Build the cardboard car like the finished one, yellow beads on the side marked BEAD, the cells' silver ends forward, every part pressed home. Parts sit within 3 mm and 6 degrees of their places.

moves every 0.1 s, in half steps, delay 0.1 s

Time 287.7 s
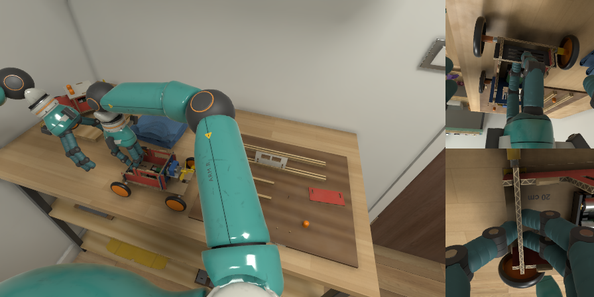C545 R430640370505600497597495475000t500492644i512507646m488507646e494567340 L412623371557582494509501600120t500569645i512432646m488432646e330576317

hold
hold
hold
hold
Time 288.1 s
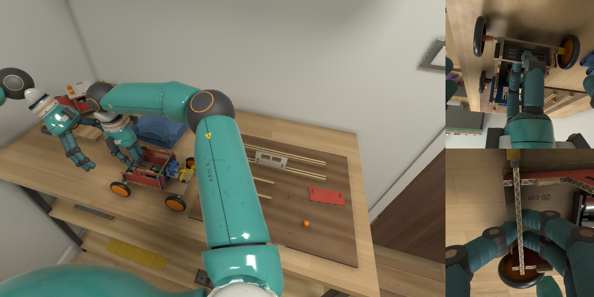C545 R430640370505600498597495475000t500492644i512507646m488507646e494568340 L412623371557582494509501600120t500569645i512432646m488432646e330576317

hold
R500510500499500499500
hold
hold
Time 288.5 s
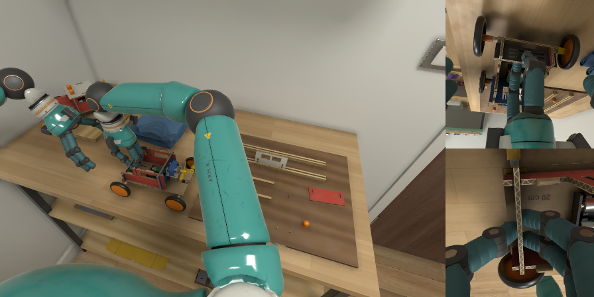C545 R430640370505600497597494475000t500492644i512507646m488507646e494568340 L412623371557582494509501600120t500569645i512432646m488432646e330576317

hold
hold
hold
hold
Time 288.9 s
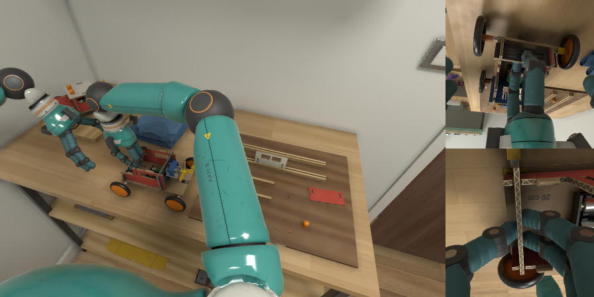C545 R430640370505600497597494475000t500492644i512507646m488507646e494568340 L412623371557582494509501600120t500569645i512432646m488432646e330576317

hold
hold
hold
hold
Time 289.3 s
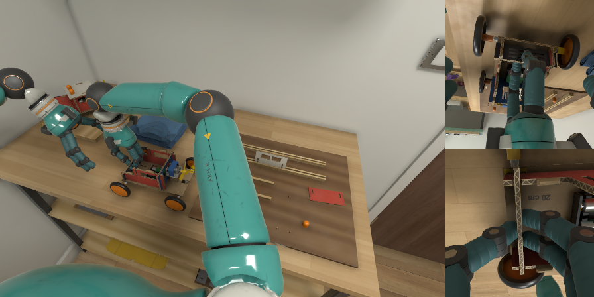C545 R430640370505600497597494475000t500492644i512507646m488507646e494568340 L412623371557582494509501600120t500569645i512432646m488432646e330576317

hold
hold
hold
hold
